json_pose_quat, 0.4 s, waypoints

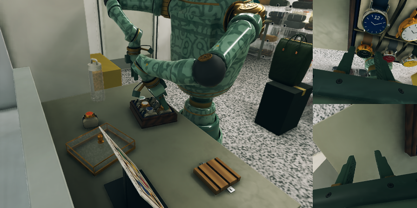R 318 -181 113, -1 0 -100, 17 99 0, 41. L 313 88 76, -44 7 -90, -15 -99 0, 41. Base. Camera 782 761 539, -47 -73 -49, -85 52 3
{"right": {"position": [0.318, -0.181, 0.113], "rotation": [0.003, -0.085, -0.996, 0.001], "gripper": 0.041}, "left": {"position": [0.313, 0.088, 0.076], "rotation": [0.016, -0.971, 0.075, 0.227], "gripper": 0.041}, "base": [0.000, 0.000, 0.000]}

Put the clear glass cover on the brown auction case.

{"left": {"position": [0.354, 0.100, 0.122], "rotation": [0.026, -0.969, 0.149, 0.196]}}
